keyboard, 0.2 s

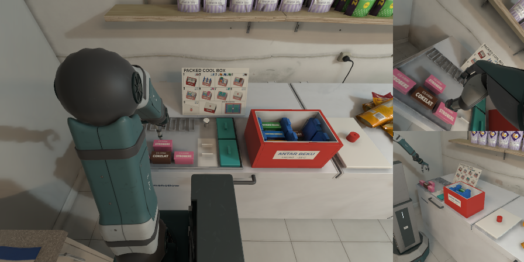R -153 616 556, -3 100 -2, 1 2 100, 38, tips 15 11 124, 15 83 125, 6 44 74. Base. Head -90 48. Camera 865, 0 74 67, 100 0 0

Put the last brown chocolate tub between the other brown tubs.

B 16 0 0.0
